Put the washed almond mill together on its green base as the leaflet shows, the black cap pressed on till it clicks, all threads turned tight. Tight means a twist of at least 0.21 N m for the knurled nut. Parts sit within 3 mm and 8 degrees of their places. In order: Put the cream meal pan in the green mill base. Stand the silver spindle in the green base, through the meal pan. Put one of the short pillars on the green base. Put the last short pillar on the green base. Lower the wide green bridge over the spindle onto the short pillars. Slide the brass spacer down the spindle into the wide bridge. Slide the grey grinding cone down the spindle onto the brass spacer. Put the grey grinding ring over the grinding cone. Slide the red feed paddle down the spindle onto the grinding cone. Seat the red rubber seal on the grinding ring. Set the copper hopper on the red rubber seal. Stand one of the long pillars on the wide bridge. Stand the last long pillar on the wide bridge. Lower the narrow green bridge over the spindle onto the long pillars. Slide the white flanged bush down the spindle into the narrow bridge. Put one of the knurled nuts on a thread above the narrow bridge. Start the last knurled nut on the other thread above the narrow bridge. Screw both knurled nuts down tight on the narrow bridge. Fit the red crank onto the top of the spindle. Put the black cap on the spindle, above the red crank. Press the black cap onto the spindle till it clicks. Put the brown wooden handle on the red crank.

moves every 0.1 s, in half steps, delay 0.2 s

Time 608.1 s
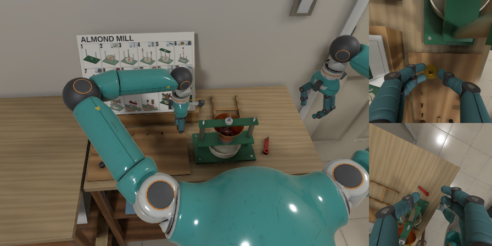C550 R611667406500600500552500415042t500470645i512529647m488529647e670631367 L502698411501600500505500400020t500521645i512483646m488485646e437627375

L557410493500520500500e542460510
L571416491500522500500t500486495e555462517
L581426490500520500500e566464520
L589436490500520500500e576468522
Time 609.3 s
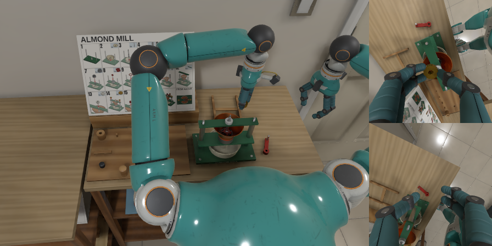C550 R611667406500600500552500415042t500470645i512529647m488529647e670631367 L555662405500600500463500407020t500521645i512483646m488486646e480608385

L528544498500504497500e521518511
L508534500t500488496i500510497m500509497
L500516500t500489496i500509497m500508497
Lt500490497i500508497m500507498
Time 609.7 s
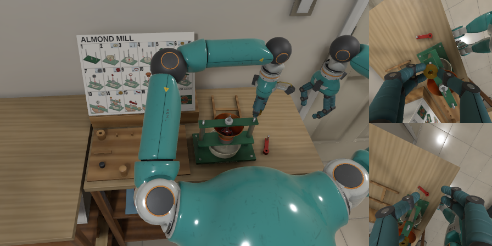C550 R611667406500600500552500415042t500470645i512529647m488529647e670631367 L566670404501600500458500409020t500521645i512483646m488486646e492611387

hold
hold
L497508500503500500500
L497516500504500499500
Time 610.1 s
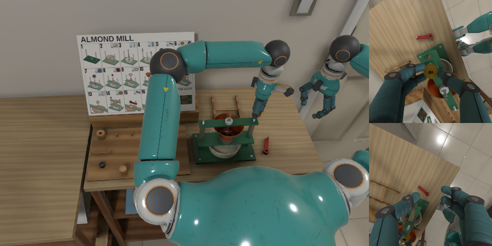C550 R611667406500600500552500415042t500470645i512529647m488529647e670631367 L566672404501600500458500409020t500521645i512483646m488485647e492612387

L497522500
L499524501503500500500
L499522501
L500518500
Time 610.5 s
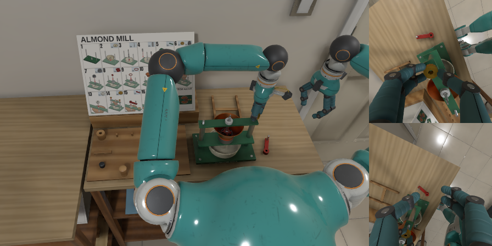C550 R611667406500600500552500415042t500470645i512529647m488529647e670631367 L565675404502600502458503409020t500521645i512483646m488485647e491613388

L500510500
hold
Lt500489496i500510497m500508497
Lt500487495i500511496m500510496
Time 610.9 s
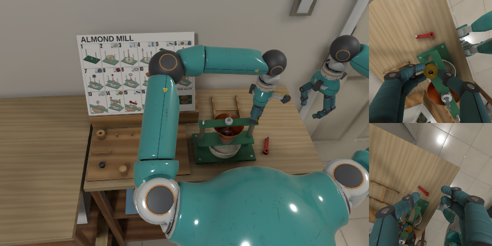C550 R611667406500600500552500415042t500470645i512529647m488529647e670631367 L565678404502600503458503409020t500521645i512482646m488486647e491614389

L499502501t500490496i500509497m500508497
Lt500497499i500503499m500503499
Lt500501500i500499500m500499500
Lt500502500i500498500m500497500
Lt500503500i500496500m500496500
Lt500504500i500496500m500495500
Lt500509500i500491500m500488500
Lt500506500m500489500
hold
